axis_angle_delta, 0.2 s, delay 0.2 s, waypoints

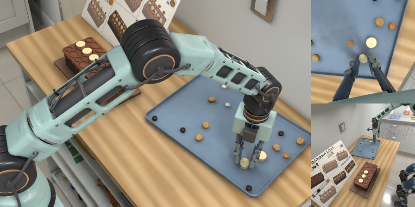R 601 -143 32, 0 0 -100, 52 -86 0, 26. Base. Camera -61 -625 1066, 41 56 -72, 81 -59 0

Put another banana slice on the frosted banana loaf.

position: -0.1 0.1 1.9; rotation: 0.21 -0.07 0.98 0.2; gripper: 2.4
base: 0.0 0.1 0.0
